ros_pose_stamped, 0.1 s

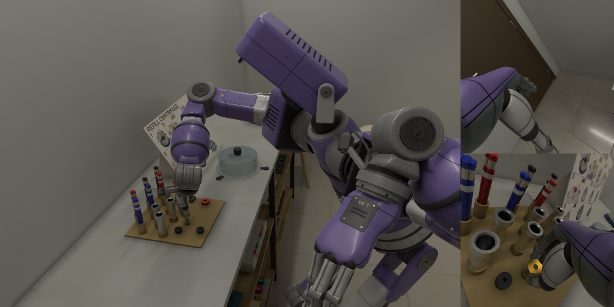R 454 -249 53, 1 0 -100, -3 -100 0, 23, tips 15 27 124, 24 66 125, 6 65 125, -10 42 57. L 330 400 340, 0 0 -100, -92 -39 0, 96, tips 15 12 123, 21 -106 124, 4 -106 125, -13 -107 122. Base. Camera 554 695 731, -25 -86 -45, -95 31 -7
right_pose: {position: {x: 0.4537, y: -0.2493, z: 0.0532}, orientation: {x: -1.000, y: 0.014, z: -0.004, w: 0.001}}
right_gripper: {position: 0.0233}
right_thumb: {thumb_x: 0.0152, thumb_y: 0.0273, thumb_z: 0.1242}
right_index: {index_x: 0.0238, index_y: 0.0656, index_z: 0.1251}
right_middle: {middle_x: 0.0062, middle_y: 0.0654, middle_z: 0.1251}
right_ring: {ring_x: -0.0101, ring_y: 0.0417, ring_z: 0.0575}
left_pose: {position: {x: 0.3305, y: 0.3997, z: 0.3404}, orientation: {x: 0.833, y: -0.553, z: 0.000, w: 0.001}}
left_gripper: {position: 0.0960}
left_thumb: {thumb_x: 0.0151, thumb_y: 0.0120, thumb_z: 0.1231}
left_index: {index_x: 0.0211, index_y: -0.1057, index_z: 0.1242}
left_middle: {middle_x: 0.0040, middle_y: -0.1062, middle_z: 0.1253}
left_ring: {ring_x: -0.0125, ring_y: -0.1069, ring_z: 0.1215}
base: {forward: 0.0000, left: 0.0000, turn_left: 0.000}

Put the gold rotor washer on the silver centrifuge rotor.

right_pose: {position: {x: 0.4535, y: -0.2493, z: 0.0975}, orientation: {x: -1.000, y: 0.014, z: -0.003, w: 0.001}}
right_gripper: {position: 0.0084}
right_thumb: {thumb_x: 0.0158, thumb_y: 0.0362, thumb_z: 0.1220}
right_index: {index_x: 0.0233, index_y: 0.0622, index_z: 0.1243}
right_middle: {middle_x: 0.0062, middle_y: 0.0620, middle_z: 0.1238}
right_ring: {ring_x: -0.0101, ring_y: 0.0421, ring_z: 0.0567}
left_pose: {position: {x: 0.3302, y: 0.3999, z: 0.3404}, orientation: {x: 0.833, y: -0.553, z: 0.000, w: 0.001}}
base: {forward: -0.0001, left: -0.0001, turn_left: 0.000}
